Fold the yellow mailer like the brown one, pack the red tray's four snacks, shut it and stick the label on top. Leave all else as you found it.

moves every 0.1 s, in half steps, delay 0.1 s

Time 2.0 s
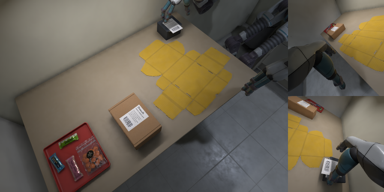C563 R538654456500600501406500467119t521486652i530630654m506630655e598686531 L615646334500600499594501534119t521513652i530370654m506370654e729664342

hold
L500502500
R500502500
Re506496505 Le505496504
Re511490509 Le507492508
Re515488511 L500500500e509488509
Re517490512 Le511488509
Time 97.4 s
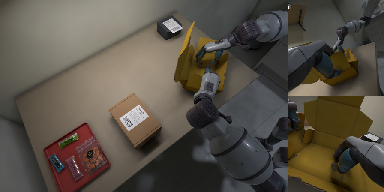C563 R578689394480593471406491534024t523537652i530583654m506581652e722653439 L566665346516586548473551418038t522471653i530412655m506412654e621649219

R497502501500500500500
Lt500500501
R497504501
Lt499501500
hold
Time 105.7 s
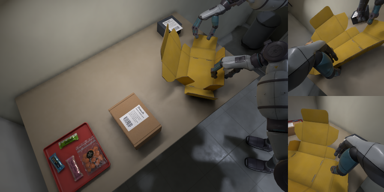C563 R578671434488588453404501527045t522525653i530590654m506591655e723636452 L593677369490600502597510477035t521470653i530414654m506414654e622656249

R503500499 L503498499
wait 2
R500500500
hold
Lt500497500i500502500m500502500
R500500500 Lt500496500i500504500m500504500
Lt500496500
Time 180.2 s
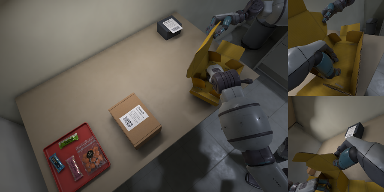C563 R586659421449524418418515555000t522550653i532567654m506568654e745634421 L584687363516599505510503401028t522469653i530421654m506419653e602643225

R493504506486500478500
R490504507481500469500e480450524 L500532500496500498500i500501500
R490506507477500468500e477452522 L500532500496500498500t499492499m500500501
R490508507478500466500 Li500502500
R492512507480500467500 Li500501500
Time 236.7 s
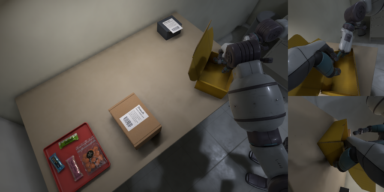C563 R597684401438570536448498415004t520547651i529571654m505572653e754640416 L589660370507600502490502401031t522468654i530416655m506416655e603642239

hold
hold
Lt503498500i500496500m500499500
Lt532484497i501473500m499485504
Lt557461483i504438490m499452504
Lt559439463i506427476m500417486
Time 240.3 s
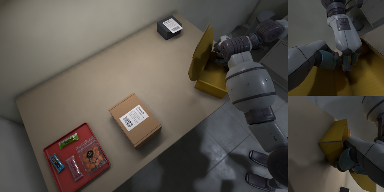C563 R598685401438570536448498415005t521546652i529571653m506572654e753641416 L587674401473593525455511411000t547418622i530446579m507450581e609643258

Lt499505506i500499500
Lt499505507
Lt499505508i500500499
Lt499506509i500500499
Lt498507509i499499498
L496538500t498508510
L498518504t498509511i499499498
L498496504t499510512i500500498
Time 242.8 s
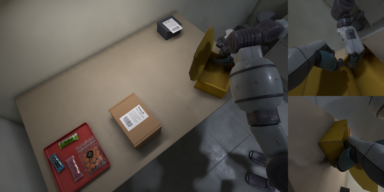C563 R597685401438570536448498415005t522546652i529571653m506572654e754641416 L585659395471592524455509411002t543462655i530439639m507441627e604637253

Lt484538494i499453503m499446513
Li499483497m500475500
Li499489497
hold
Lt499501500i500496499
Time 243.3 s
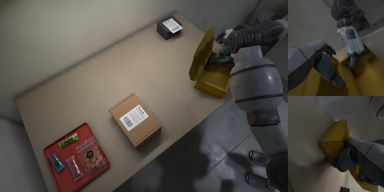C563 R597685401438570536448498415005t522546652i530570654m506572653e753641416 L585659395471592524455509411119t522513652i530373654m506370655e604637253

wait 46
R500500500
hold
hold
hold
Rt503508498i500494498 L501490454503486488500t500494502i500505502m500501500
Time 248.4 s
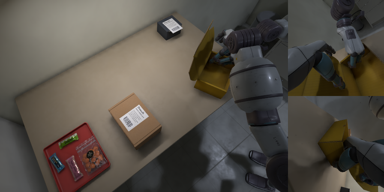C563 R597685401439570536448498415005t522545652i530570654m506571653e754641416 L585659395471593524455509411119t521514652i530370653m506370655e604637253

R499502502t501503499i500498499m500498499 L501480410505474474500t500490502i500509502m500505500
Rt500499500i500501500m500501500 L500476384508466468500t500488501i500512501m500508500
L501476386509466467500t500489500i500511500m500510500
R500500500i500501500m500501500 L500480390509466467500t500491499i500509499m500510499
Rt500499500i500501500m500501500 L496480397509466465500t500491500i500509500m500511500
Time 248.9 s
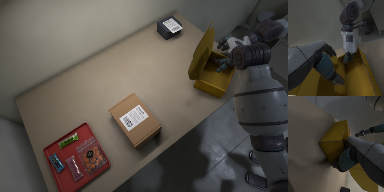C563 R597685401439570536448498415008t521544652i530572654m506572653e753641416 L586655375484596524478521405099t522500654i530383655m506378655e604645233

Rt500498500i500502500m500503500 L485482407514468465500t500490500i500510500m500511500
R501494498499500497500t500493500i500507500m500507500 L474486418518468464500t500489500i500510500m500511500
R504472495491500485500t500489501i500512501m500511501 L463490428520468465500t500489500i500511500m500511500
R510444493485500471500t500486501i500514501m500512501 L457490434522468466500t500490500i500511500m500511500
R511428494477500459500t500486501i500513501m500512501 L456490438525466465500t500491500i500511500m500511500
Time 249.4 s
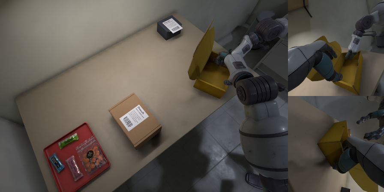C563 R598683400441574534448498415021t521537652i530579654m506580654e753639417 L582650352505593537515535408068t522485653i530399655m506395654e612655209

R510428492473500453500t500487500i500511500m500512500 L456494438525466465500t500492500i500511500m500511500
R509432489474500451500t500488500i500511500m500511500 L456494438525468465500t500491500i500511500m500511500
R506436481475500453500t500488500i500511500m500511500 L457494441527468466500t500491500i500506500m500511500
R501446459480500462500t500488500i500511500m500511500 L454492452525470465500t500492500i500505500m500505500
R496458432485500471500t500488500i500511500m500511500 L452486469525474465500t500497500m500505500
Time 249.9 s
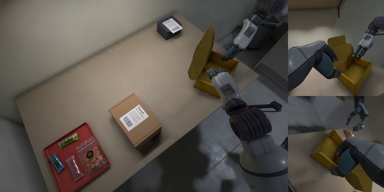C563 R602665396477596514447499415064t521516653i530600655m506600655e733631422 L570647336519576562556544429035t522470653i529416655m506414655e626666193

R488478415488500477500t500488500i500511500m500511500 L444474503525482461500m500501500
R481498412491500485500t500493500m500508500 L434470534524488458500t500494498i500505498m500504499
R477538426t500496500 L427464559524494456500t500499500i500501500m500501500
R476574447 L426462570524496456500t500499500i500499500
R485600471498500499500 L427460574524496456500
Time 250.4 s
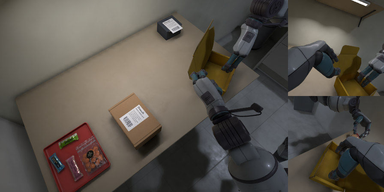C563 R599663377490599506447500415089t521503653i530613655m506613655e721634418 L556639341533554578576533445025t522465653i529420654m506418654e625668204

R493604490 L433460575524496458500
R500594500 L461470581519498467500
R500574500 L491480582514498480500
R502552501 L506490555506498492500
R502536501 L505496522
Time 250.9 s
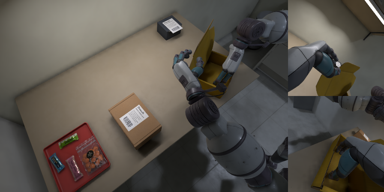C563 R597689373491599505447500415090t521502653i530613655m506613655e722644411 L545629363546524585585516450028t521466653i529418654m506417655e620664231

R502528501 L500500500500498500500
hold
Rt502501501i501501500
hold
L498502505
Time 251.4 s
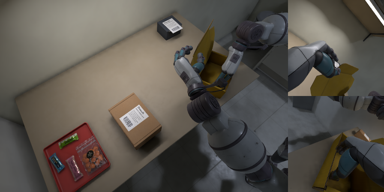C563 R597689373490599505447499415091t520502653i529613655m506613655e722644411 L545629363545524586586516451028t521466653i529418654m506417655e620664231

Rt503501500
Ri501501500 L496500505
L493500506
hold
Ri501501500
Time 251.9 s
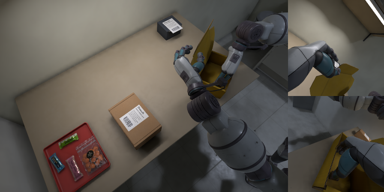C563 R597689373490599505447499415091t520502653i530613654m506613655e722644411 L545628364545524586585516451028t521466653i529418654m506417655e620664231

Rt503502501
hold
L500504509t500497500i500503500m500504500
R502524501 L505504522t500496500i500504500m500505500e495496502
Rt504502501i501501501 L511502534500502500500t500496500i500504500m500505500e485486495
R502522501 L512502536t500496500i500505500m500505500e484484497
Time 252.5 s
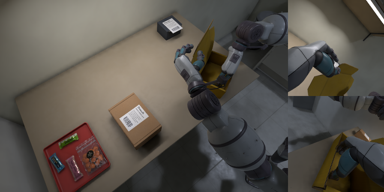C563 R597689373490599506447500415090t521502653i530613654m506613655e722644411 L547629367546524586585516450021t522463653i529421654m506422655e619662231

Rt504502500 L513500534500502500500t500496500i500504500m500505500
R500522500t502500500 L513504534500502500500t500496500i500505500m500505500
Rt501503500i500498500m500498500 L512502527t500496500i500505500m500505500
Rt501507501i500495500m500497500 L504502515t500496500i500505500m499505500
Lt499496500i500505500m499505500
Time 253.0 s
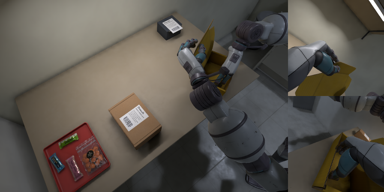C563 R597689373490599505447499415090t521502653i530613655m506612655e722644411 L550628374547524585585516449007t522457653i529429655m506430655e618661234

Ri500496500m500499500 Lt499496500i500505500m500505500
Rt501505500i500497500m500501500 Lt500496500i500505500m500505500
Rt501504500i500498500 Lt500498500i500504500
Rt501503500i500499500 Lt501495498i500504498m500501499
Rm500501500 Lt501488496i500507497m501502498
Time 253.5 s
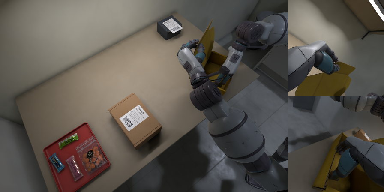C563 R597689373490599505447500415090t520502653i529613654m506612655e722644411 L550628374547524585585516449000t521455654i529434655m505435655e618661234

Lt502483494i500509496m501504497
Ri500499501m500501500
Rt501502501 Li500510496m500505498
Rt501502500
hold
Rt501503500 L496504498i499510496
hold
Rt501502501
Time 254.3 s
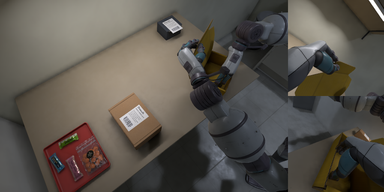C563 R597689373490599505447499415090t520502653i529613655m506613655e722644411 L550628374547524585585516449000t522453653i530434654m506435654e618661234

hold
Ri501500500
L496504498501500503500
Rt501504500i500498500 L502506495510500518500e502504481
Rt501505500i500498500 L509510491520500533500e514516480
L512514488526500540500e525524485
Rt502503500 L514516489526500540500e539536507
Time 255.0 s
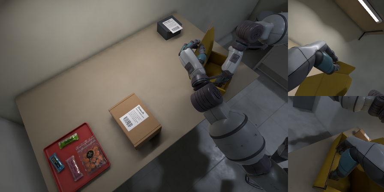C563 R597689373490599505447499415090t520502653i529613654m506613655e722644411 L552629373543523587581534451000t522453653i530434654m506436654e621664231

Ri501499501 L513518491525500542500e553542533
Rt502502501 L512524492527500543500e563544555
L510526492527500543500
Ri500499500 L510528492527502541500
Rt502501500 L508530493526502540500
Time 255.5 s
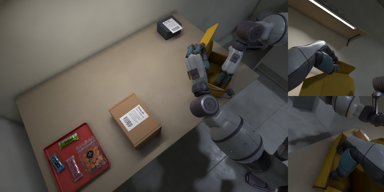C563 R597689373490599505447499415090t520503653i529613655m506613655e722644411 L556632370535518592560571464000t522452653i530433655m506435655e634673243

Rt502504500i500498500 L504534495525500542500
Rt502505500i501497500m500499500 L504536495525500542500e512492545
Rt502504500i501498500 L503536497525502542500e488484525
Rt502503501m501500500 L499538497525502542500e466474511
Ri500498501m500501500 L496542500525502542500e458466514
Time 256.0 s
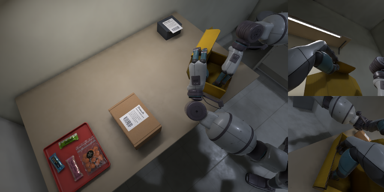C563 R597689373490599505447499415090t519502653i529613654m506612655e722644411 L558637369530508595528595483000t522452653i530433655m506433655e636671253

Rt502502501i500499501 L492542503525502542500t501486495m501508496e449454521
L489542504522502539500e446448526
Re504498502 L490530502513500526500e463462518
Rt502504500i501498500m500499500
Rt502505500i501497500 L498510499499502502500
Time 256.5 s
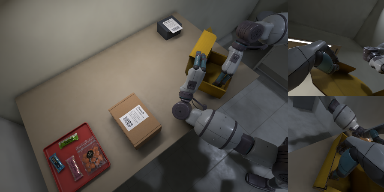C563 R597689373490599505447499415090t520502653i529613655m506613655e722644412 L557644370529499596498600502000t521452652i530434654m506432655e627662258

Ri500497500
Rt502504501
Rt502503501i500498501
Rm500501500
Rt502502500i500499500
Lm500510495
Rt502504500i500498500
Rt502503500i500498500 L496508498497500497500
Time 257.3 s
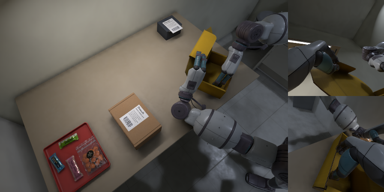C563 R597689373490599505447499415090t520502653i529613654m506613655e722644412 L557644370529499596497600502000t521452652i530434654m506432655e626661258

Ri500499501 L499498497490500484500
Rt502502501i500499500 L502486496483502470500
L502480495479502464500
L502480496478500461500
L496482500476498461500e514528445
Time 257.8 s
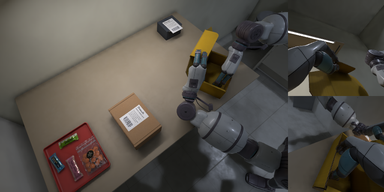C563 R597689373490599506447500415090t520502653i529613654m506613655e722644412 L558639369531506595519597488000t521452653i530434654m506433654e632669250

L493482501475500458500
Rt502501500 L490480502477500459500
L489484504478500461500
L487486505479498464500
L487488505482498468500
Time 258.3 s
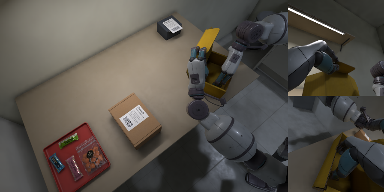C563 R597689373490599505447499415090t520502653i529613654m506613655e722644412 L556634370534514593550581469000t521452653i530434654m506434654e629670237

L489494504487498476500
Ri501500500 L493500501491500487500
L496502500e486492483
hold
hold
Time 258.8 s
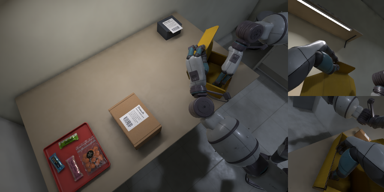C563 R597689373490599506447500415090t520502653i530613654m506613655e722644412 L555633371535517592559573464000t521452653i530434654m506434654e625668232

Lt502489497i499507497m500505498
Lt501496499i500503499m500502499
L494504499t500501500i500499500m500499500
hold
L496504500t500501500i500499500
Lm500499500
Lt500503500i500497500m500497500
Lt500507500i500492500m500491500
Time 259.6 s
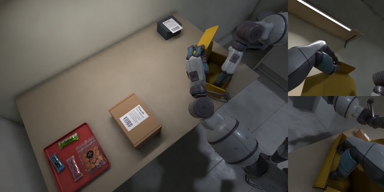C563 R597689373490599506447500415090t520502653i530613654m506613655e722644412 L555633370535517592559572464002t522455653i530432655m506432654e625667231

Lt500510500i500489500m500489500
Lt500511500i500488500m500488500
Lt500512500i500488500m500489500
Lt500512500i500489500m500489500
Lt500512500i500489500m500489500
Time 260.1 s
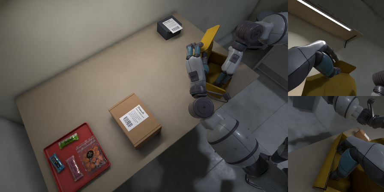C563 R597689373490599506447500415090t520502653i530613654m506613655e722644412 L555633370535517592559572464033t521469653i530416654m506416654e624667231

Lt500512500i500489500m500489500
Lt500511500i500489500m500489500
Lt500511500i500489500m500489500
Lt500511500i500489500m500489500
Lt500512500i500489500m500489500
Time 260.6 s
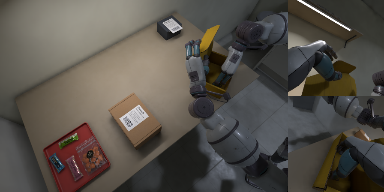C563 R597689373490599506447500415090t520502653i530613654m506613655e722644412 L555633370535517592559572464068t521487653i530398655m506398654e625667231

Lt500512500i500489500m500489500
Li500491500m500491500
Lt500504500
hold
hold
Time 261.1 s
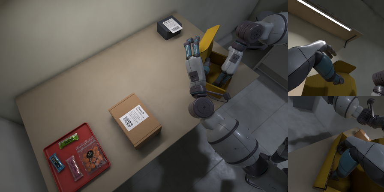C563 R597689373490599506447500415090t520502653i530613654m506613655e722644412 L555633370535517592559572464096t521500653i530384655m506384654e625667231

L497504501
L494504495
L477504468
L459504440
L447506428496500494500e479486451
R502520501 L444510435492502488500e469476446
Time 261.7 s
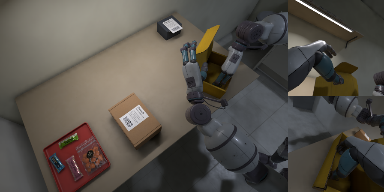C563 R597689373490599506447500415090t520502653i530613654m506613655e722644412 L548633360535517592560571463096t521500653i530384655m506384654e623667225

L446522460482504476500
L449536486473506463500
L449540501467508456500
L448544503466508454500
L446544502465506456500
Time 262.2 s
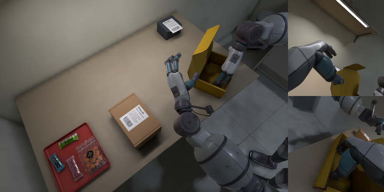C563 R597689373490599506447500415090t520502653i530613654m506613655e722644412 L536641354548524585575539447096t521500653i530384655m506384654e609652216

L446544502465506456500e440420501
L446542502465506456500e444418516
L448544503464506457500e451422535
L448544503464506457500e459426556
L450544504466506458500e464428578
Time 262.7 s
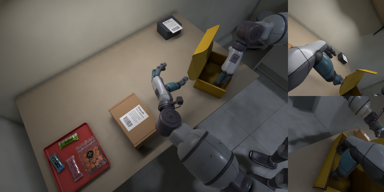C563 R597689373490599506447500415090t520502653i530613654m506613655e722644412 L525651354562525575578495438096t521500653i530384655m506384654e597637220

L457540507470506464500e474434587
L467536509476504471500e483442595
L478538514480504477500
L507544532485502484500
L538552552490502493500
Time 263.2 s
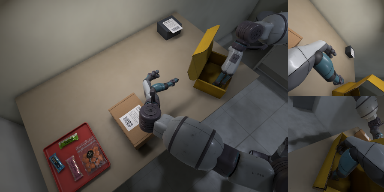C563 R597689373490599506447500415091t520502653i530613654m506613655e722644412 L517660355572521567568460439096t521500653i530384655m506384654e592620244

L557544553
L561518541
L548510524
L529504513
L510504507
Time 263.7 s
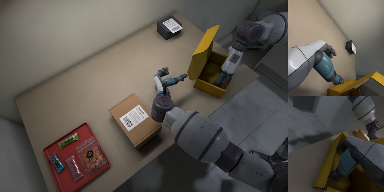C563 R597689373490599506447500415091t520502653i530613654m506613655e722644412 L531667366572522565567457440096t521500653i530384655m506384654e595628241

hold
L499504502
hold
L500502500t500498500i500502500m500502500e496496489
L509498489499498497500t500495500i500505500m500505500e494502460
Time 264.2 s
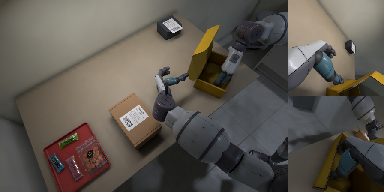C563 R597689373490599506447500415090t520502653i530613654m506613655e722644412 L532667366572522566568457440096t521500653i530384655m506384654e596629240

L519492478496496498500
L526488472498494499500t500495500i500505500m500505500
L529486474497492501500t500495500i500505500m500505500
L531486479497492501500t500496500i500505500m500505500
L533482484498490504500t500496500i500505500m500505500
